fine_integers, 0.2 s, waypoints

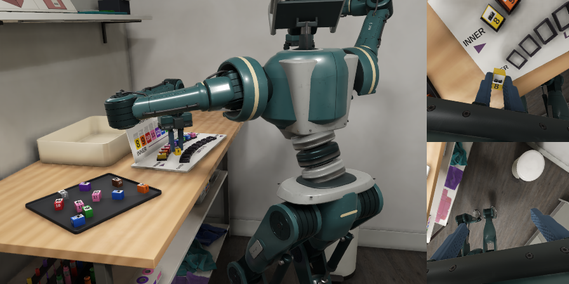R 416 -296 1136, 0 0 -100, 0 -100 0, 110. L 333 303 900, -1 0 -100, -5 -100 0, 19. Base. Camera -886 775 1314, 85 -43 -29, -46 -89 -4
41600,-29579,113619,31401,10,14,11000,33330,30295,90018,-31360,803,112,1936,0,0,0

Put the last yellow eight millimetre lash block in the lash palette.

41596,-29613,113568,31415,5,5,11000,38182,24933,90018,-31338,-1935,-15,1549,2,-5,-1
